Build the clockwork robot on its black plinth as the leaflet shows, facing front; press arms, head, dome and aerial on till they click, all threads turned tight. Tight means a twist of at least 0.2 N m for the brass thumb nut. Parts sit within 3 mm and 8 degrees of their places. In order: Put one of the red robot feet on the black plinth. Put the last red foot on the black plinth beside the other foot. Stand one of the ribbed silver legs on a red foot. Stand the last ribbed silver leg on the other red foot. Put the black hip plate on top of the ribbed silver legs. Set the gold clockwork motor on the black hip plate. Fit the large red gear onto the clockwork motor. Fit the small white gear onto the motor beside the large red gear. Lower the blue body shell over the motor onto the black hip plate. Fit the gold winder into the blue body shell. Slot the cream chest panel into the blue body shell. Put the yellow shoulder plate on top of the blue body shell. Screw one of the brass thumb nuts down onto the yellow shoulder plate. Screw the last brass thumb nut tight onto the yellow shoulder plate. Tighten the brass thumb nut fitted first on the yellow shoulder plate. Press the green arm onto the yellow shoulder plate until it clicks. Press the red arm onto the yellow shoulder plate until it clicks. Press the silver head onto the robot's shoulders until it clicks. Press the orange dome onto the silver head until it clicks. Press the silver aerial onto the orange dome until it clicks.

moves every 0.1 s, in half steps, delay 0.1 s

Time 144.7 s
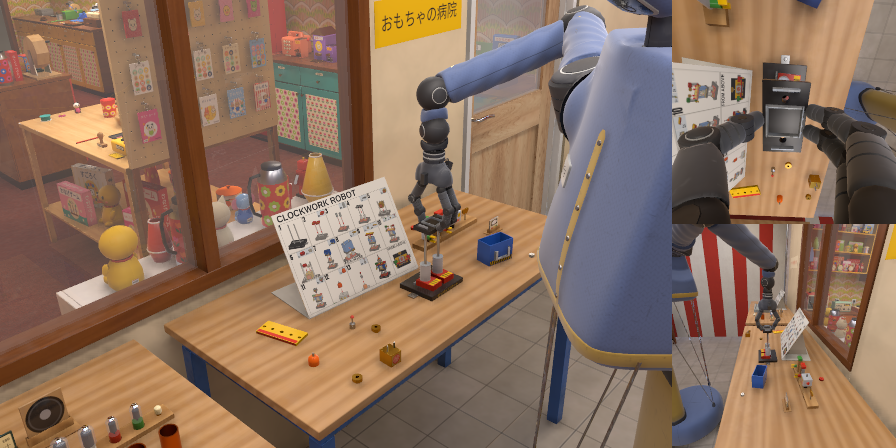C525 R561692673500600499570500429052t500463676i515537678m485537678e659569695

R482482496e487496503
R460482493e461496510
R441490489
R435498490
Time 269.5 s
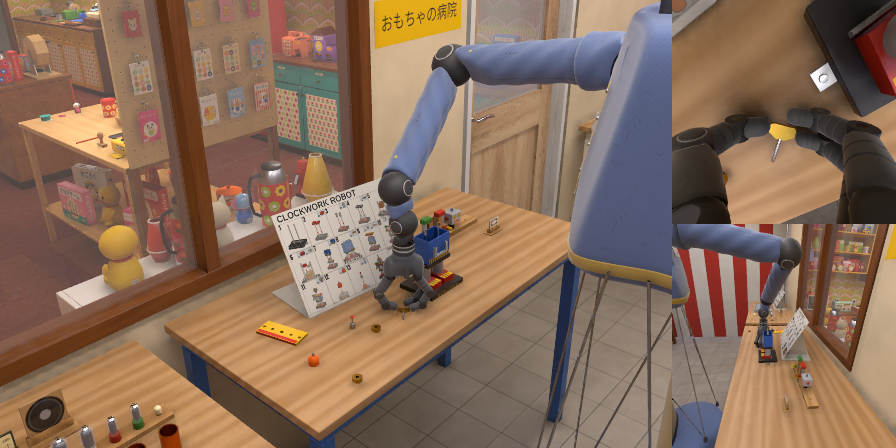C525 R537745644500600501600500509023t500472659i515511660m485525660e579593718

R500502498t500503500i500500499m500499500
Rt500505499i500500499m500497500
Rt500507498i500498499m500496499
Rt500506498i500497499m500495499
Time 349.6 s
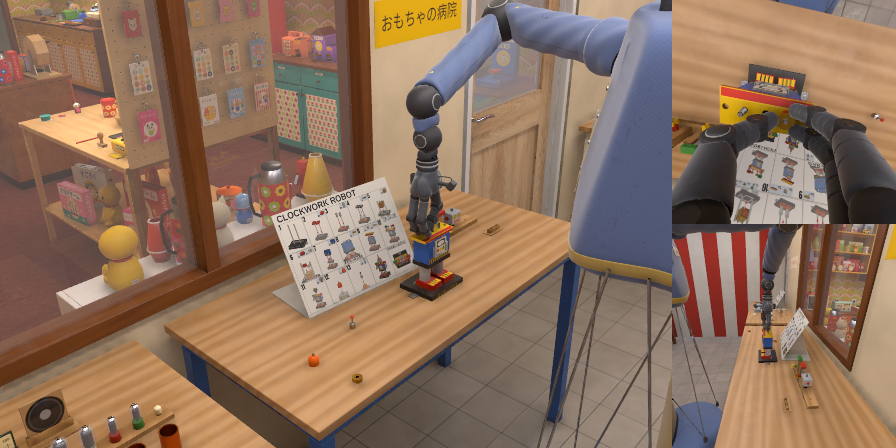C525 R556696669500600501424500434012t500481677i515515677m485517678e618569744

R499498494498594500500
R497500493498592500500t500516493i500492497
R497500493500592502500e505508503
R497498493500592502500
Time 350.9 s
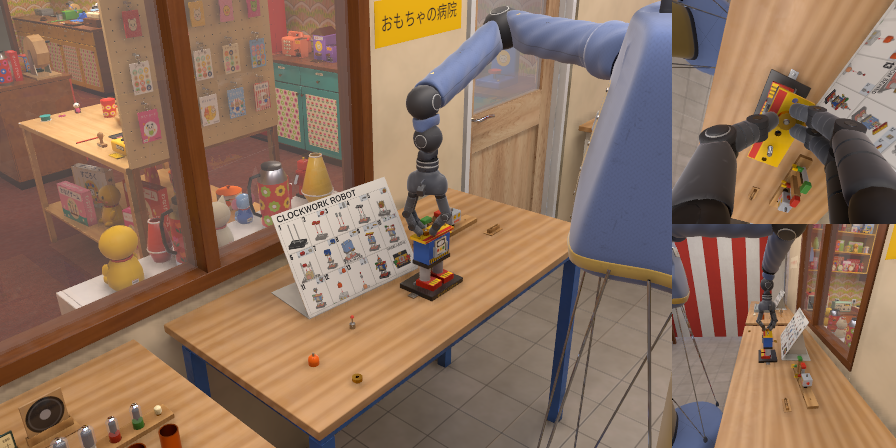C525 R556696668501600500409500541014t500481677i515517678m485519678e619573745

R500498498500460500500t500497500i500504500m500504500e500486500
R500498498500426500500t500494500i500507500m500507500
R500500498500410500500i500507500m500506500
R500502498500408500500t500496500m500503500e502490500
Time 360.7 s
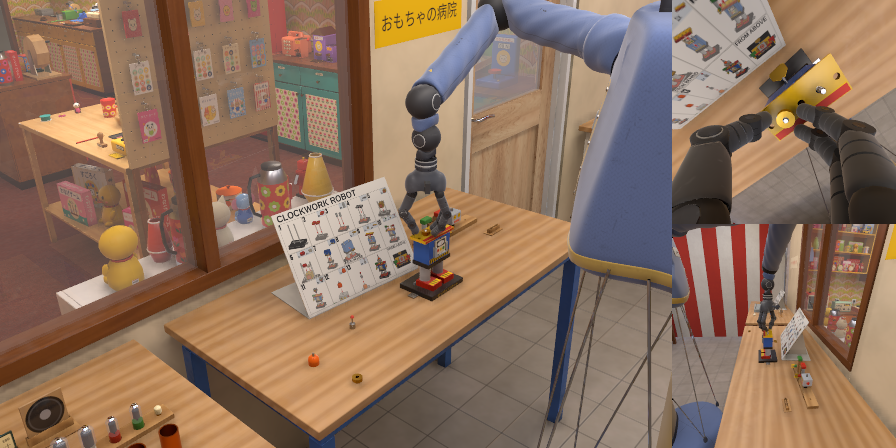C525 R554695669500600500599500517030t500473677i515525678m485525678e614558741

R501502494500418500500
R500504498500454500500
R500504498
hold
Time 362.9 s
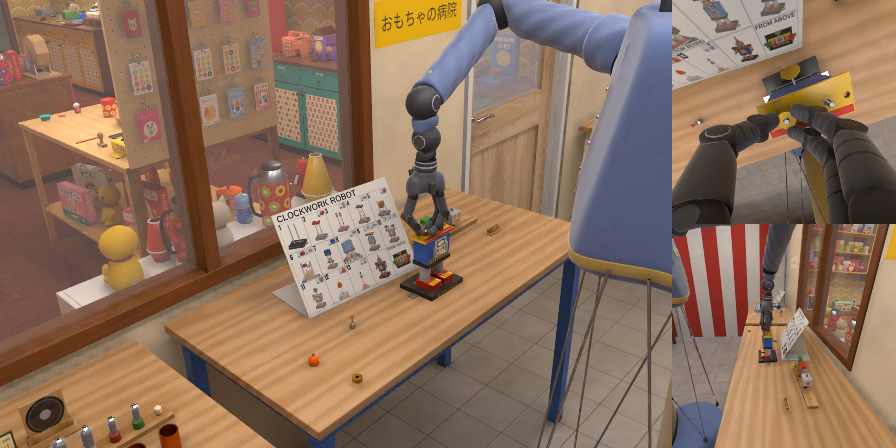C525 R554696669500600500596500527010t500483676i515517677m485515677e614559741

R502502498500562500500
R504502499500560500500
R504502499500550498500
R505502497500540498500
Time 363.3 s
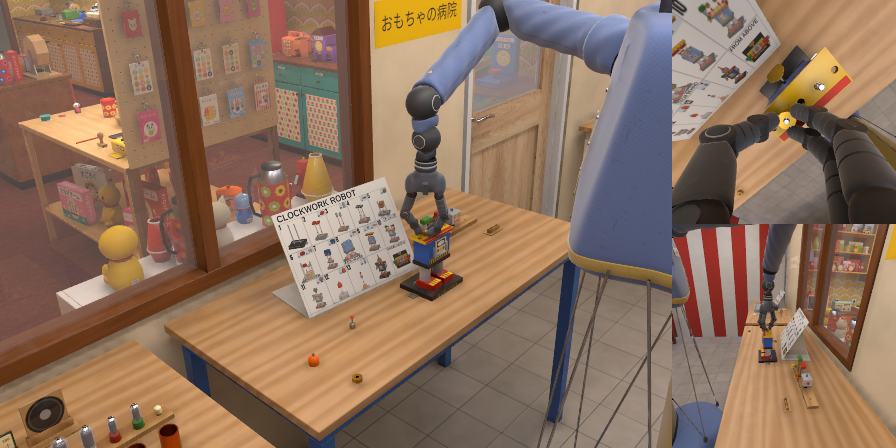C525 R554696669499600500598500482010t500483676i515516677m485515677e615561742

R505502497500538500500e502504500
R505502497500538500500
R505502497500538500500
R505502497500538500500
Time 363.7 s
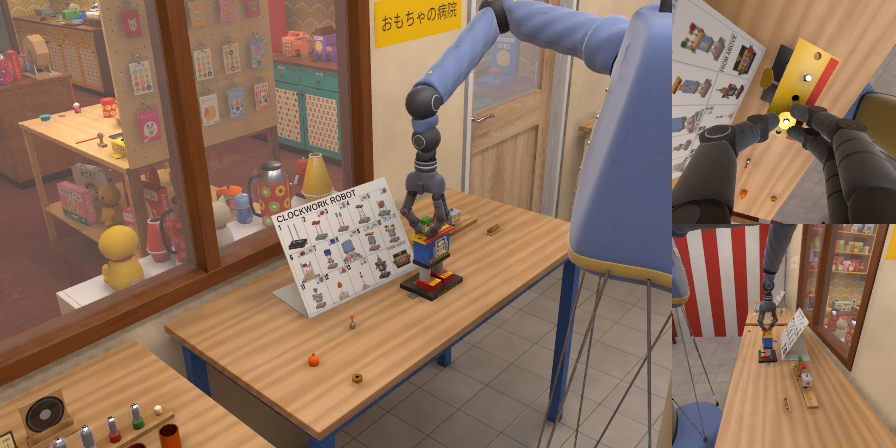C525 R554696669500600500587500452010t500483676i515516677m485515677e616562742

R505502497500538498500
R505502497500538498500e498500500
R505502497500538500500
R505502497500536500500
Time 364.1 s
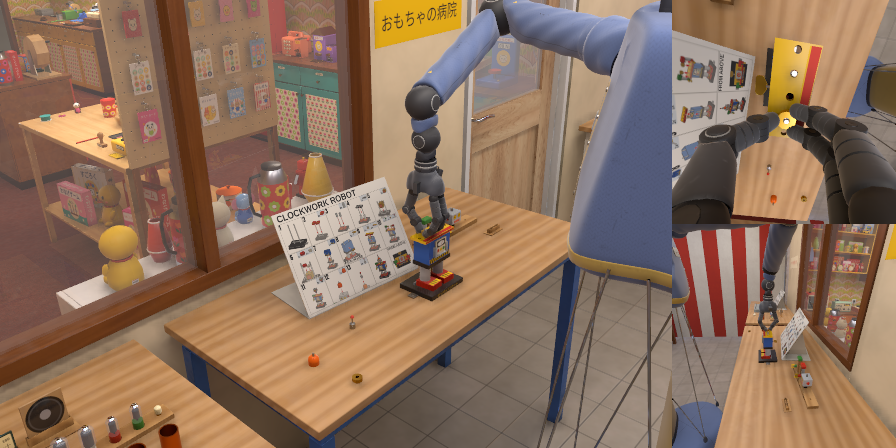C525 R554696669500600500570500429010t500483676i515516677m485515677e616563743

R505502497500536500500
R505502495500538500500
R505502495498538500500
R503502495498536500500
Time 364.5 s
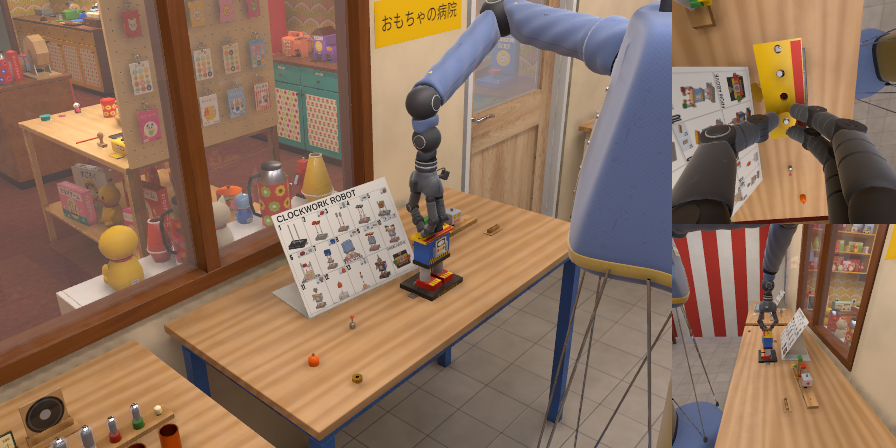C525 R554696670500600500549500413010t500483676i515515677m485515677e617565743

R503502495500526500500
R503502495500516498500e495498497
R503502495500514498500
R503502495500514500500
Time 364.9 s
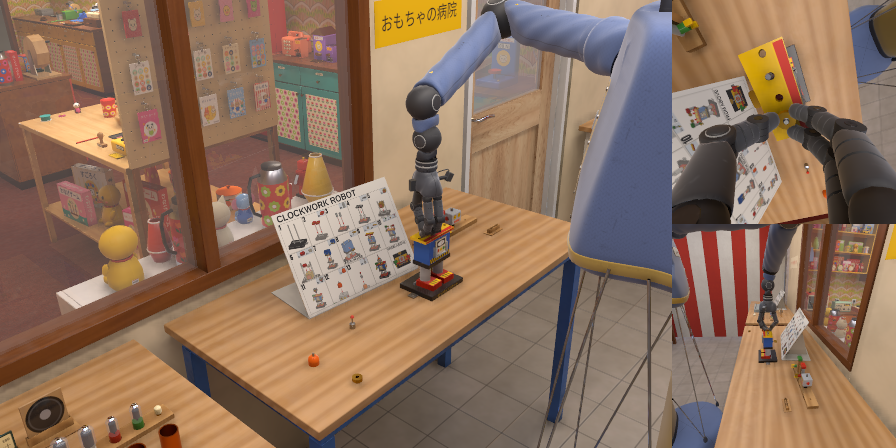C525 R555696670500600500533500406010t500483676i515515677m485515677e616565743

R503502495498514500500
R503502495498514500500
R503502495500514500500
R503502495500514500500
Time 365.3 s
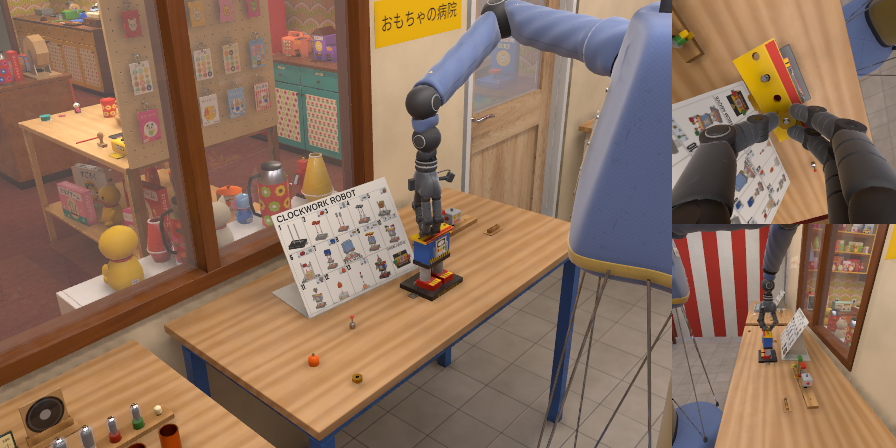C525 R555696670500600500524500403010t500483676i515515677m485515677e617566743

R503502495500514500500
R503502495500514500500
R501502494500512500500
R501502494498516500500
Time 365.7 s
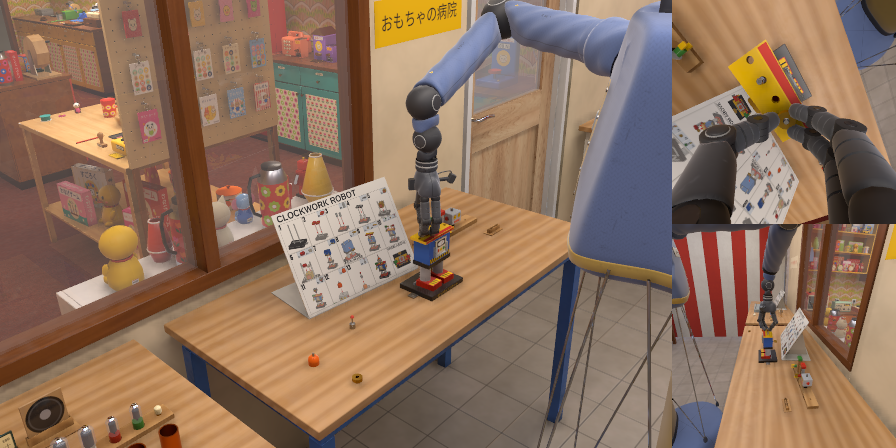C525 R555696670500600500515500401010t500483676i515515677m485515677e617566743

R503502495498526500500
R503502495500532500500e500502500
R503502495500528500500
R501502494500522500500
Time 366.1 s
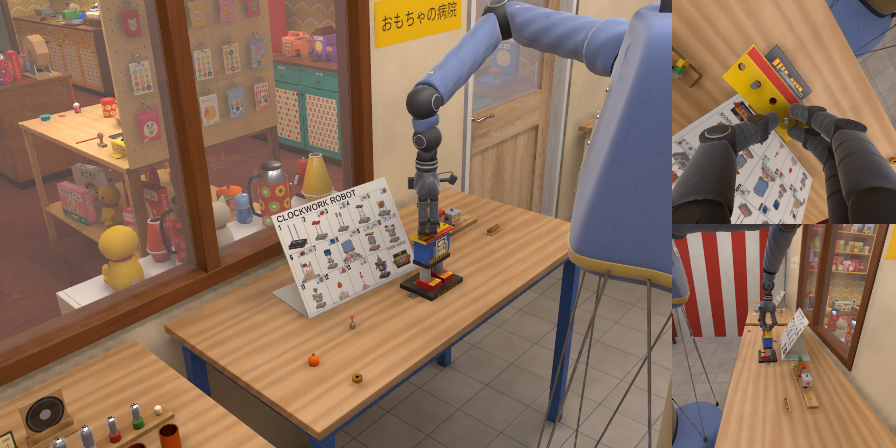C525 R555696670500600500497500400010t500483676i515515677m485515677e618566744

R501502494500520500500
R501502494498518500500
R501502494498514500500
R501502494500510500500
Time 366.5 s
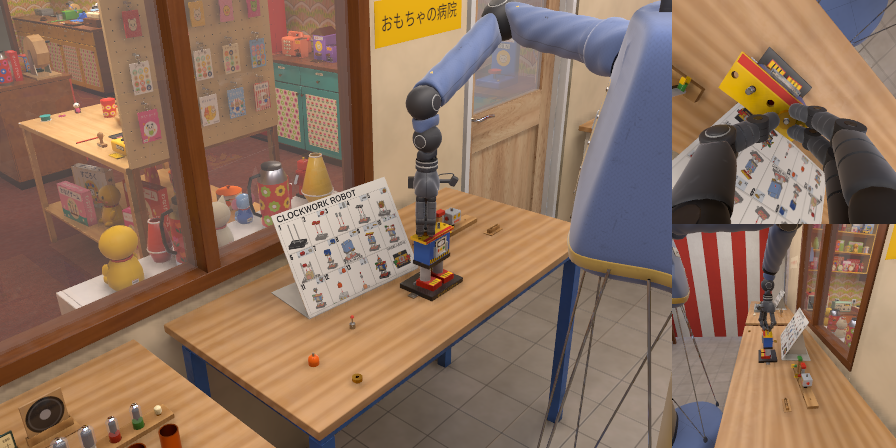C525 R555696670500600500483500401010t500483676i515515677m485515677e618567744

R501502494500508500500
R501502494500506500500
R501502494500506500500
R501502494500508500500
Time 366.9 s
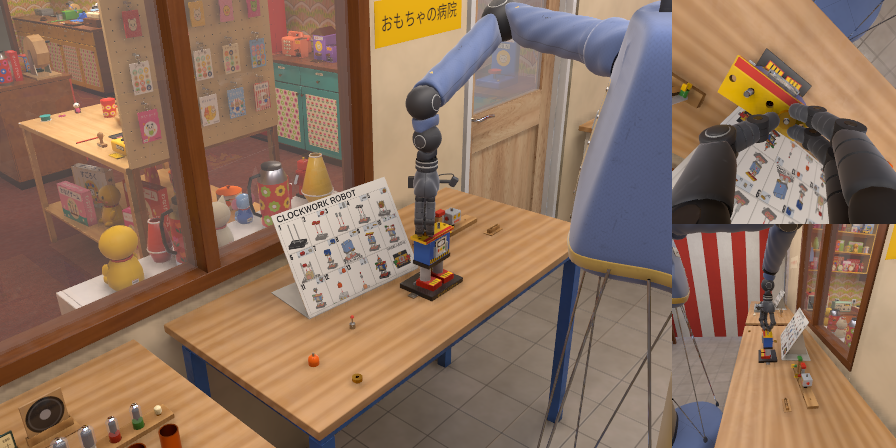C525 R555696670500600501479501402010t500483676i515515677m485515677e617567744

R501502494498508500500
R501502494498508500500
R501502494500508500500
R501502494500508500500
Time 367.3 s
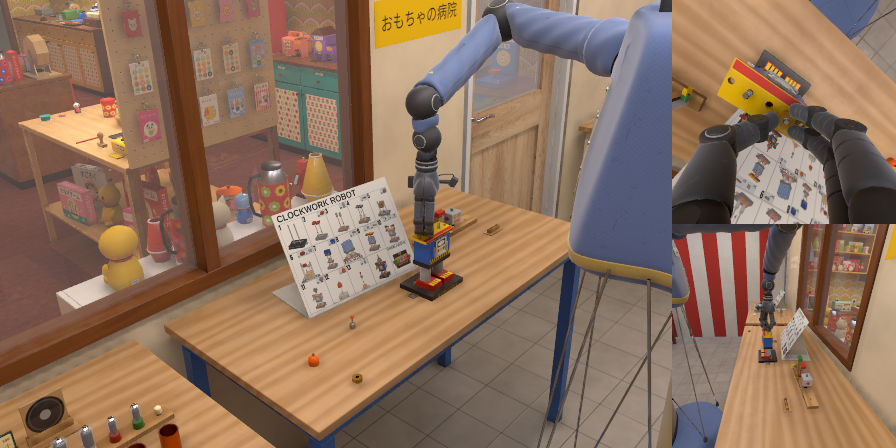C525 R555696670500600500474500403010t500483676i515515677m485515677e618568744

R501502494500508500500
R501502494500508500500
R501502494500512500500e503500503
R501502494498518502500
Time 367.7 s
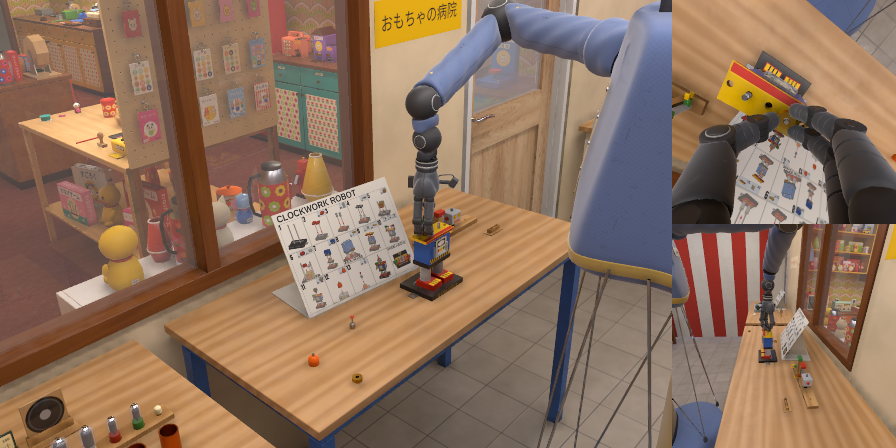C525 R555696670500600501469501405010t500483676i515515677m485515677e618568744

R501502494498520502500
R501502494500518500500
R501502494500514500500
R499502494500510500500
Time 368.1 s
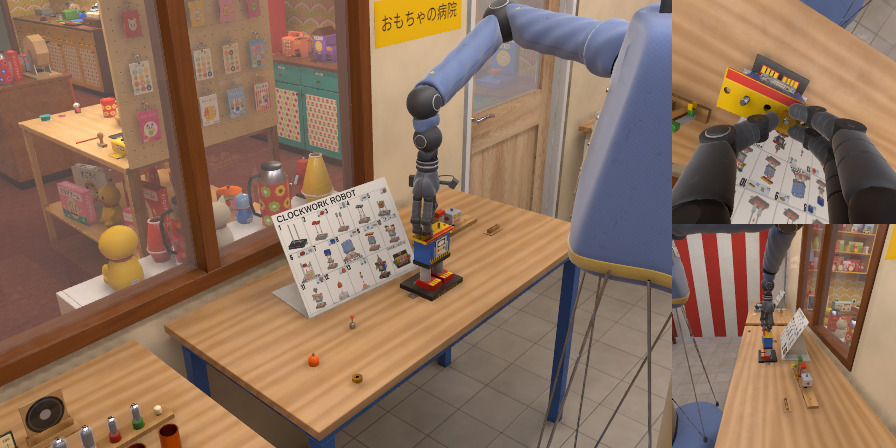C525 R555696670500600500458500409010t500483676i515515677m485516677e618569744

R500500498500498500500
hold
hold
R501500496
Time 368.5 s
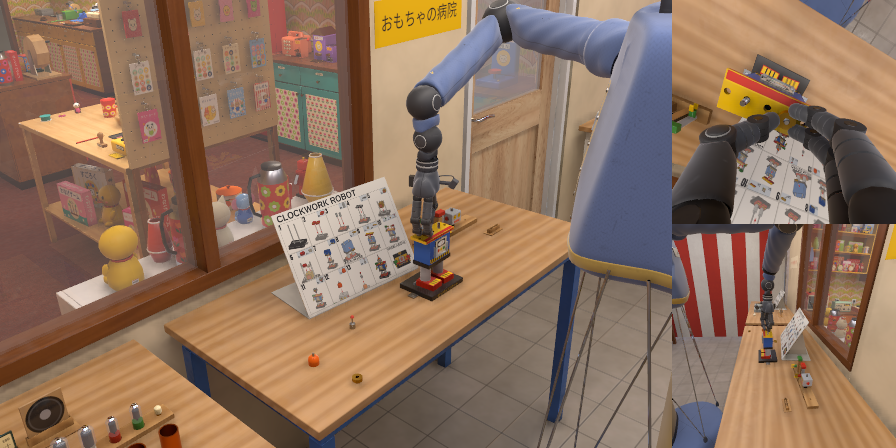C525 R555696670500600500459500409010t500483676i515515677m485516677e618569744

hold
R501500496500500500500t500521490i500486494m500483493
R501500496500492500500t500507497i500495498m500494498
R501500496500482500500t500499500i500501500m500501500
Rt500498500i500502500m500502500
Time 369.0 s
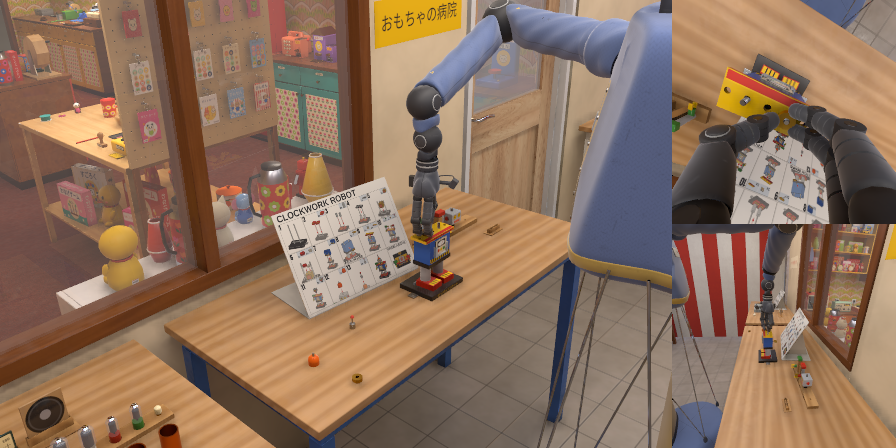C525 R555696670500600500462500407011t500482676i515515677m485517677e618569744

R500500498500496500500t500498500i500503500m500503500
Rt500497500i500504500m500504500
R498498498500494500500t500494500i500507500m500507500
R498498498500466500500i500508500
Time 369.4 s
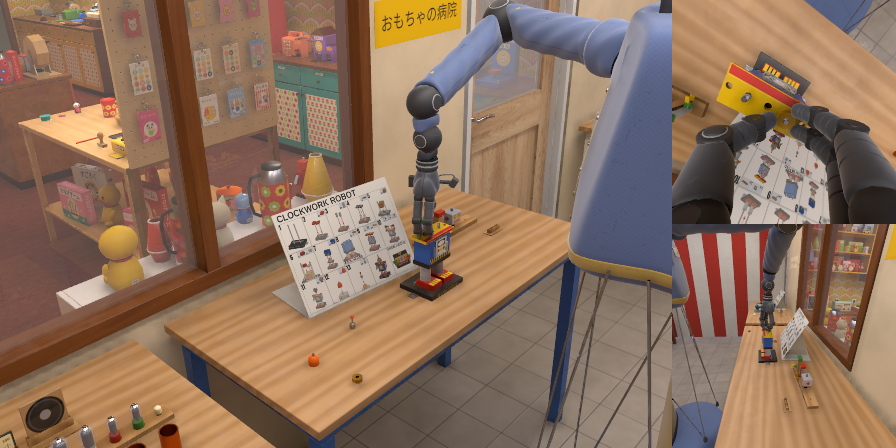C525 R555696670500600500468500405018t500479676i515519677m485520677e619568744

R500500498500442500500i500505501e498490498
R500502498500456500500i500502501
R500504498
hold
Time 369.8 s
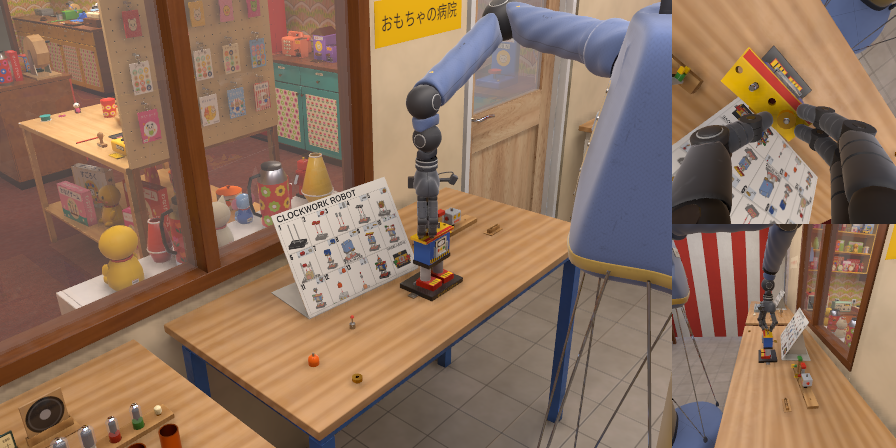C525 R555696670500600500499500400029t500474676i515526678m485526678e618567744

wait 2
Rt500499501
Rt500504500i500495500m500496500
hold
Rt500504500i500495500
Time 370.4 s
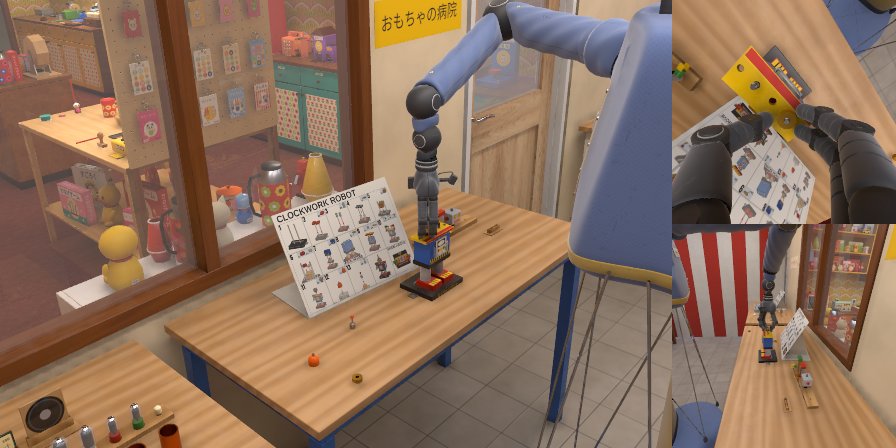C525 R555696670500600500499500400024t500476676i515523678m485523678e618567744

Rt500504500i500495500m500496500
Rt500504500
Rt500504500i500499500m500496500
Rt500499500i500501500m500496500
Rt500504499i500496499m500497499
R501504496t500515494i500487496m500489496
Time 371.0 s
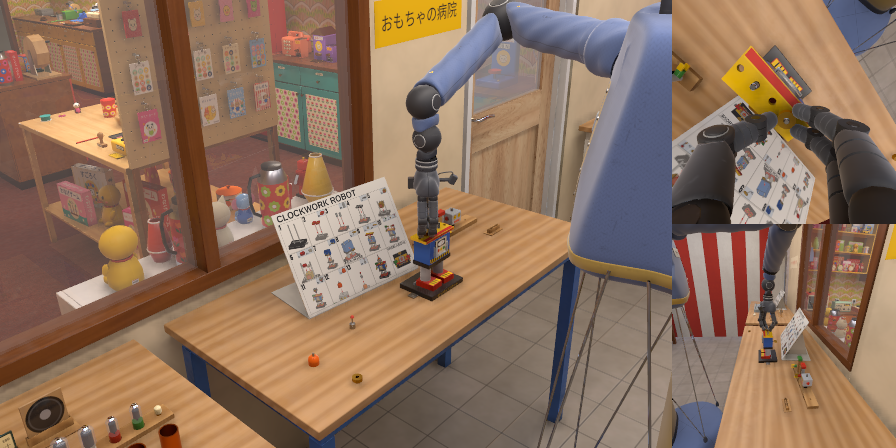C525 R555696670500600500498500400017t500480676i515520678m485519678e618567744

Rt500526488i500479492m500482492
R501502496500504500500t500528486i500477490m500480491
R501502496500512500500t500528486i500477490m500480492
R501502496502516500500m500481492
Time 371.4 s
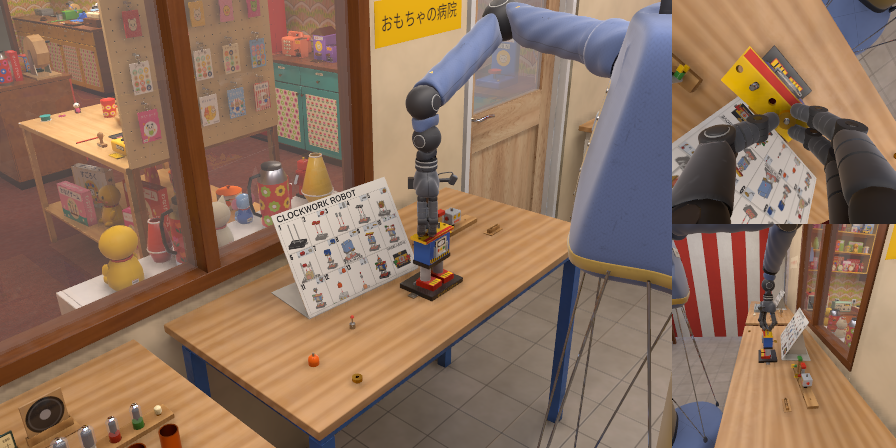C525 R555696670500600500496500400012t500483675i515517677m485516677e618567744

R502502498502518500500
R502502498500518500500
R500502498500518500500
R500502498500518500500
